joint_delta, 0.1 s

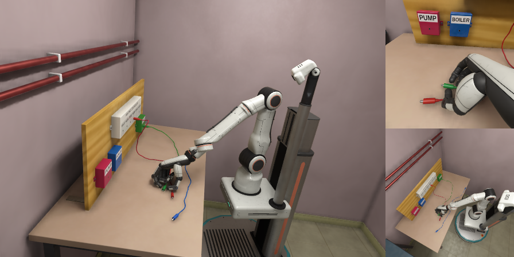R joints -12 -10 141 -50 3 96, 549 148 -1, 22 47 -85, 90 -43 -1, 9, tips 24 45 155, 25 89 156, 9 62 105, -14 57 94, -30 55 84. Torso joints 310. Base. Camera 655 1225 757, -18 -91 -37, -98 15 12

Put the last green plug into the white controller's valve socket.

R499500502443501558501t500500500i500501500m500500500r500501500l501500500 B500500500
